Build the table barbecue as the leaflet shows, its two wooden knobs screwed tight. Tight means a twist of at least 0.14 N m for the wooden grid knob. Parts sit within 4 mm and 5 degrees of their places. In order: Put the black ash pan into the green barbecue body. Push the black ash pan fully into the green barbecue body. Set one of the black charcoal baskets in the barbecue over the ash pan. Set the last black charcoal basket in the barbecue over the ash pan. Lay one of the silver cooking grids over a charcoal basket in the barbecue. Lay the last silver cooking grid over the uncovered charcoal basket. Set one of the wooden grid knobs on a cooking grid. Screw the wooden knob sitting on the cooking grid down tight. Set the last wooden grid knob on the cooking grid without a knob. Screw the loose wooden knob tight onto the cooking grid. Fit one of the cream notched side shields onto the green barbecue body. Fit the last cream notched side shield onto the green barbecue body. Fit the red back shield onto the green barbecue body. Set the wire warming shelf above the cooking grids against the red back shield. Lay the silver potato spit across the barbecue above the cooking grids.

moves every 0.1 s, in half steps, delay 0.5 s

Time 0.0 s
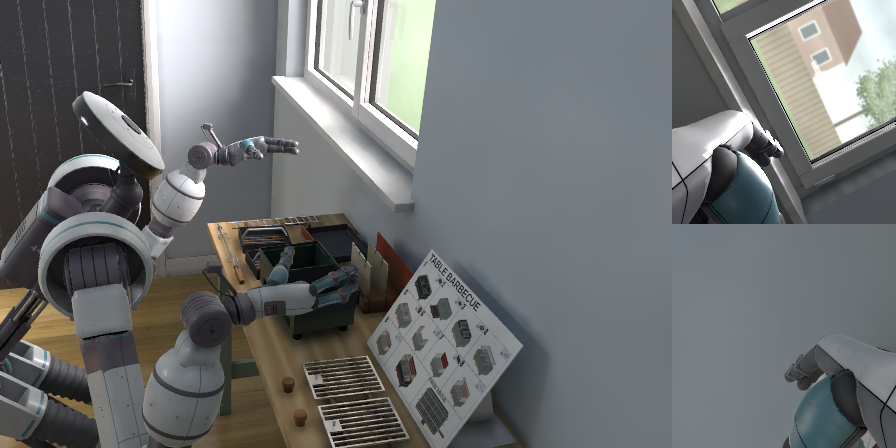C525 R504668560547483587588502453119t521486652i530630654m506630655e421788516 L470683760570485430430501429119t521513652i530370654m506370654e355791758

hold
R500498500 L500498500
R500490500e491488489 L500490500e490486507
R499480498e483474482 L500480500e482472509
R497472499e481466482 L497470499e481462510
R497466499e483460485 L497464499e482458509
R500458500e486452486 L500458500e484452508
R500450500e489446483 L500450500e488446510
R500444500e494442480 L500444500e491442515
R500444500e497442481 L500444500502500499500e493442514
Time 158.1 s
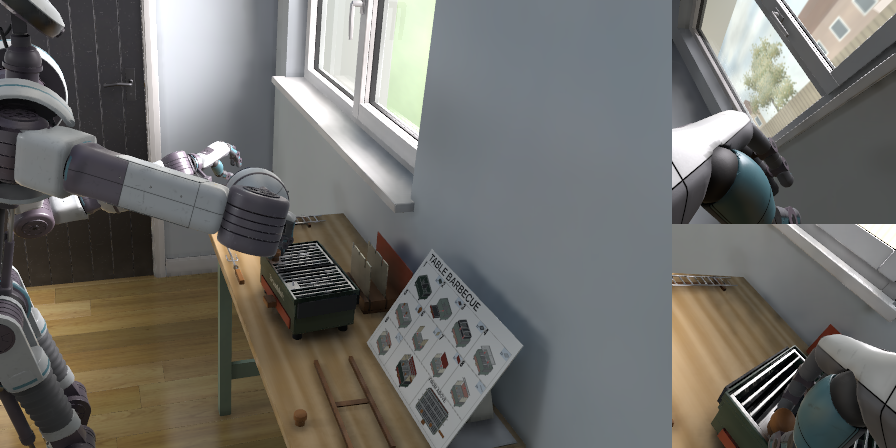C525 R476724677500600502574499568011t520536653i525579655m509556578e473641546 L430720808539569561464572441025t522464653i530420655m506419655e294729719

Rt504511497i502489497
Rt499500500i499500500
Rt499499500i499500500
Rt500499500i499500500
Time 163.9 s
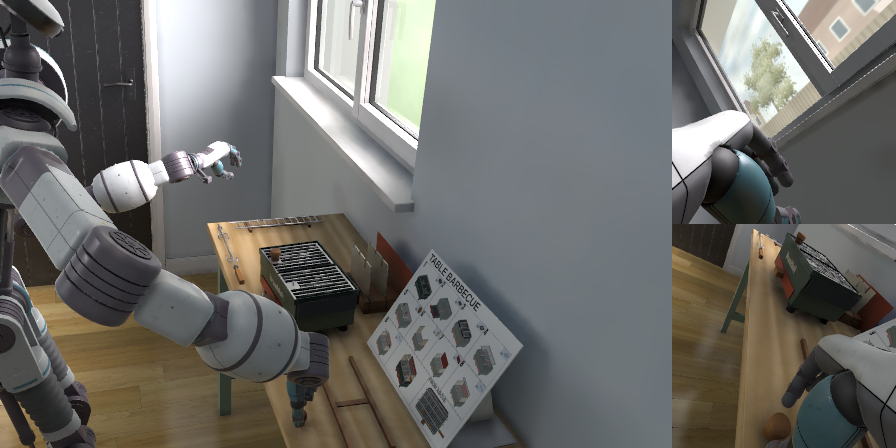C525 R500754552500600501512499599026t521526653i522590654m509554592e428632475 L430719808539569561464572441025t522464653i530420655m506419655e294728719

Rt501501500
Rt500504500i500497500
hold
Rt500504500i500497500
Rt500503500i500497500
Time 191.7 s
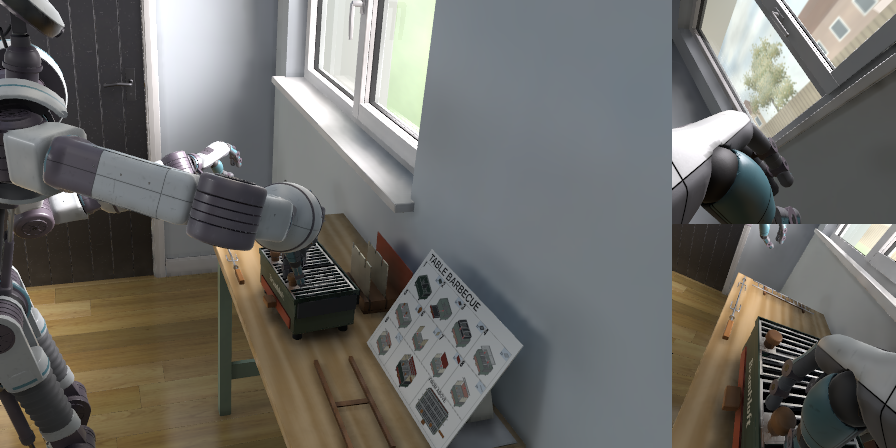C525 R490724644500600501504499600000t503544653i541574654m509555587e464624518 L430719808539569561464572441025t522464653i530420655m506419655e294729719

Rt513506498i493494497
Rt513507498i492493497
Rt513508497i493492497
Rt512509497i494491497
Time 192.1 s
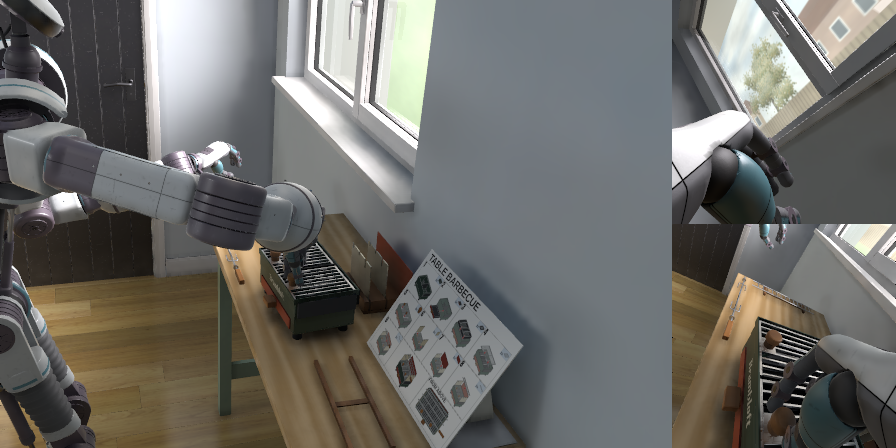C525 R490724644500600501504499600001t506543653i538574655m509555587e464624518 L430719808539569561464572441025t522464653i530420655m506419655e294729719

hold
Rt504499500i497502500
Rt502496500i499505500
Rt500496500i500505500
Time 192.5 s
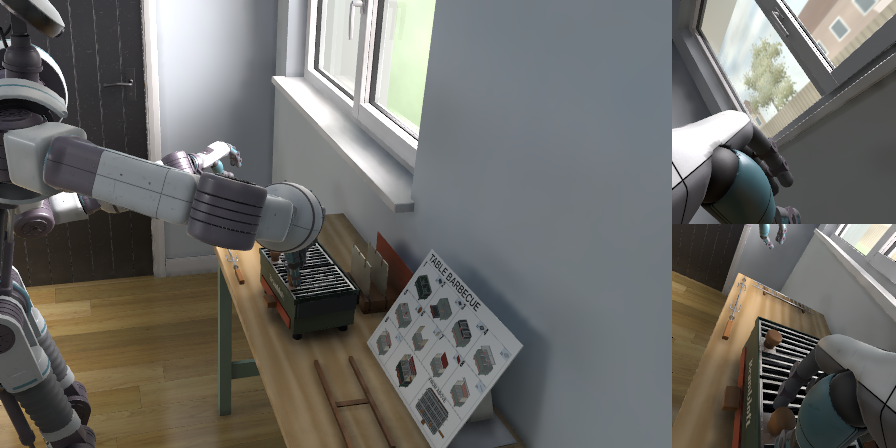C525 R490724644500600501504499600009t514538653i529579655m509555587e464624518 L430719808539569561464572441025t522464653i530420655m506419655e294729719

Rt494498500i506502500
Rt487503500i513497500
Rt483508500i516492500
Rt486510500i513491500
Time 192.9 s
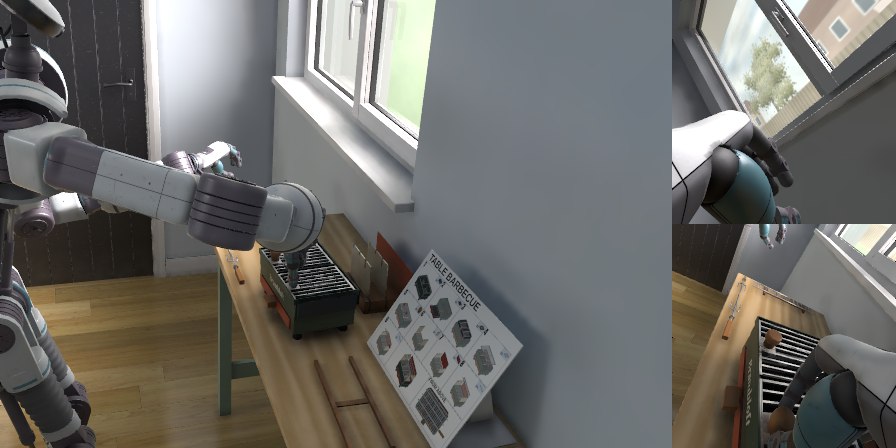C525 R490724644500600501504499600013t521535653i523582654m509555587e464624518 L430719808539569561464572441025t522464653i530420655m506419655e294729719

Rt495510499i505491499
Rt504510499i498490498
Rt509511499i494489498
Rt510506500i495493498
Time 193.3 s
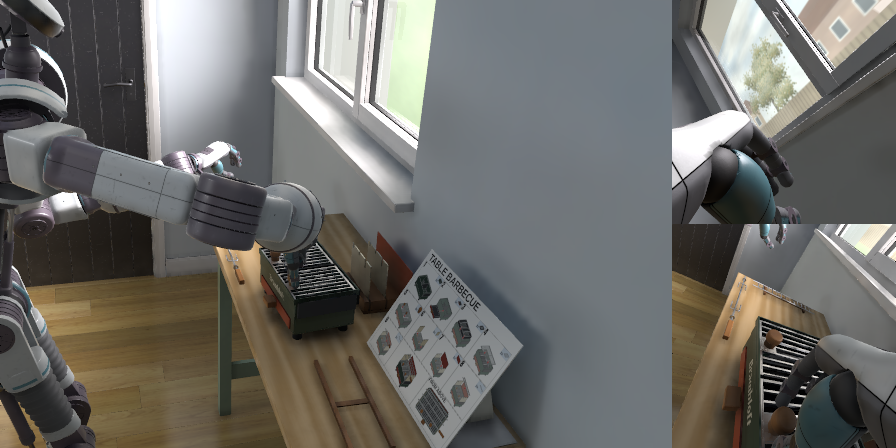C525 R490724644500600501504499600015t512534653i533583655m509555587e464624518 L430719808539569561464572441025t522464653i530420655m506419655e294729719

Ri495494498
Rt510505499i494495497
Rt511505499i493495498
Rt512505498i493495497
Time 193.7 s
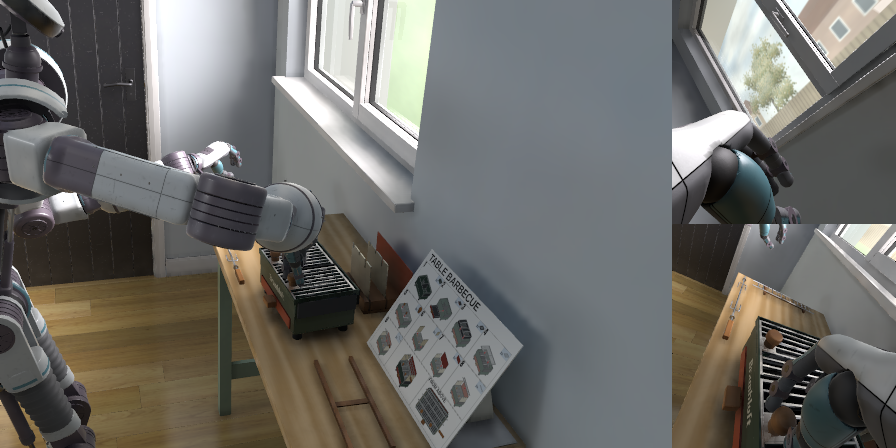C525 R490724644500600501504499600000t504545653i541572654m509555587e464624518 L430719808539569561464572441025t522464653i530420655m506419655e294729719

Rt513506498i493494497
Rt514508497i493493497
Rt513509497i494492497
Rt511510497i495491497
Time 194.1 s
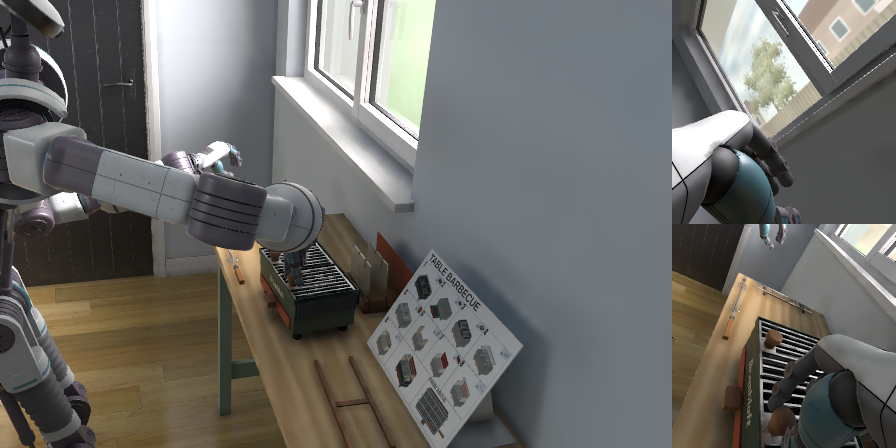C525 R490724644500600501504499600002t507543653i537575654m509555587e464624518 L430719808539569561464572441025t522464653i530420655m506419655e294729719

Rt504500500i496501500
Rt502497500i498503500
Rt501496499i500504500
Rt497497500i503503500
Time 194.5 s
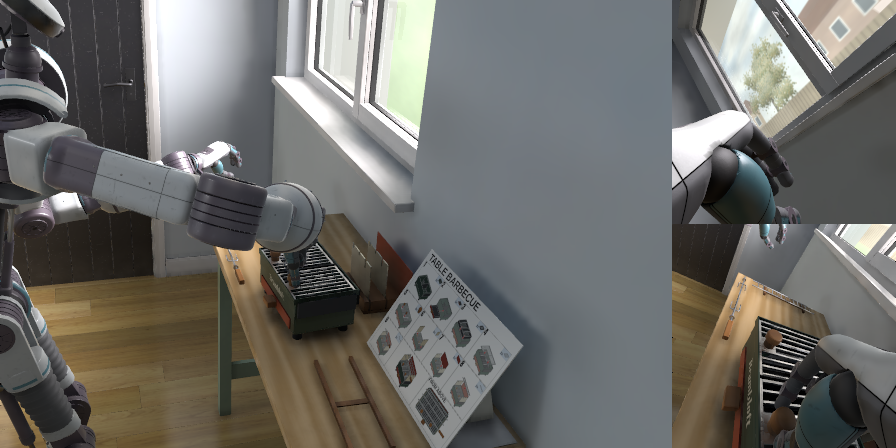C525 R490724644500600501504499600010t516537653i528580654m509555587e464624518 L430719808539569561464572441025t522464653i530420655m506419655e294729719

Rt490500500i510500500
Rt484506500i516495500
Rt484510500i516491500
Rt491510500i509491500
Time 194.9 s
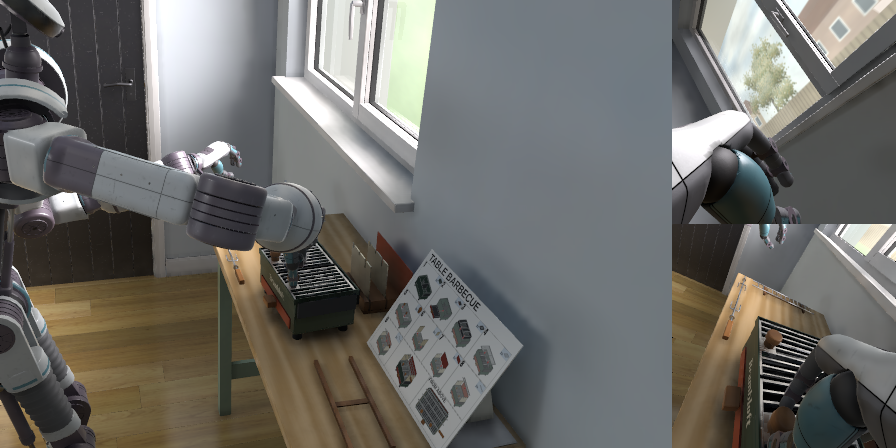C525 R490724644500600501504499600015t521534653i523583654m509555587e464624518 L430719808539569561464572441025t522464653i530420655m506419655e294729719

Rt500510500i500490499
Rt507511499i494489498
Rt509510499i493490497
Rt510506500i495494498
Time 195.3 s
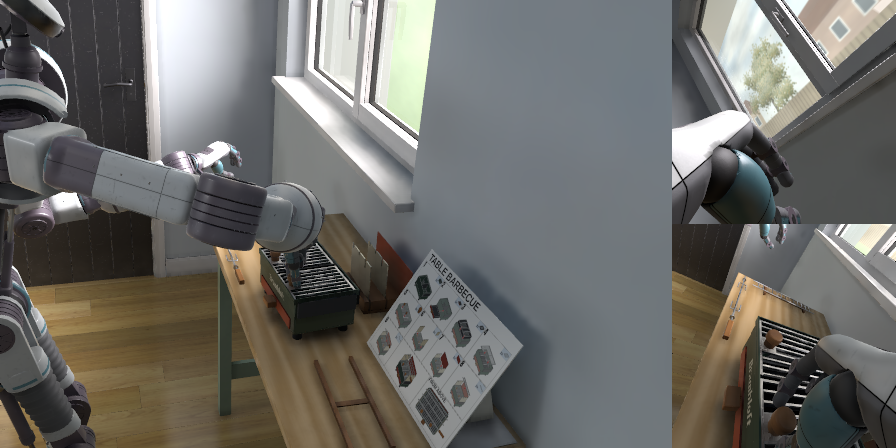C525 R490724644500600501504499600015t511534653i534583655m509555587e464624518 L430719808539569561464572441025t522464653i530420655m506419655e294729719

Rt510505500i495494498
Rt511505499i494495497
Rt512505498i493495497
Rt513506498i493494497
